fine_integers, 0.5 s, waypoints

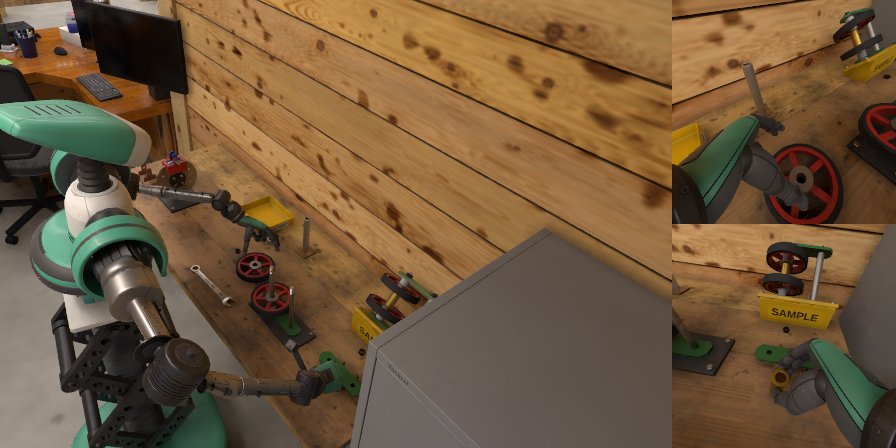R 421 -419 58, -1 50 -87, 100 1 -1, 19, tips 15 29 124, 24 64 125, 6 62 125, -10 43 56, -22 41 51. L 476 108 68, -7 -50 -87, -99 14 0, 96, tips 15 12 123, 23 -105 124, 6 -106 125, -10 -40 66, -21 -39 60. Base. Camera -4 -1104 1218, 43 66 -62, 87 -49 7
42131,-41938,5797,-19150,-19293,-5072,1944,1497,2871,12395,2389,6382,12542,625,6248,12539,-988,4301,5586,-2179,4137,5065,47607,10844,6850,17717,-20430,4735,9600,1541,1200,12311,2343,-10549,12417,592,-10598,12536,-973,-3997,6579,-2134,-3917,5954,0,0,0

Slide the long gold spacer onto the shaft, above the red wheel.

44295,-37132,12041,-16933,-20886,-4556,486,1705,4477,11984,2229,5420,12258,598,5505,12261,-1000,4325,5575,-2142,4139,5057,47576,10836,6872,17713,-20432,4734,9600,1546,1202,12325,2337,-10580,12489,588,-10615,12534,-975,-4001,6595,-2084,-3916,5902,6,10,1
